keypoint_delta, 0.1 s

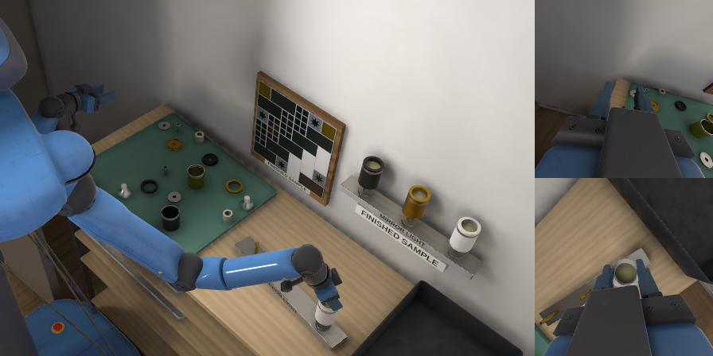R 281 1415 900, 42 90 13, 29 0 -96, 44. L -429 1340 1599, 55 32 77, 81 0 -58, 42. Base. Camera 1573, 5 73 68, 100 -8 0

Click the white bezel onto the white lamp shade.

R500517500499500500499501500 L501500500499501500499500500 B500500500
